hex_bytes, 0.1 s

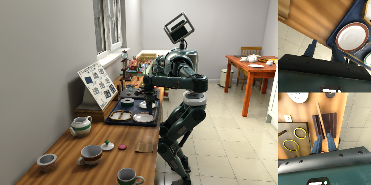R 205 600 2230, 1 100 0, 100 -1 10, 18. L 55 540 1200, 0 100 0, -19 0 98, 49. Base. Camera 1411, -1 33 95, 100 2 0

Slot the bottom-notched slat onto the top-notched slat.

80480986A800800800D678008008008008008008DE800800800
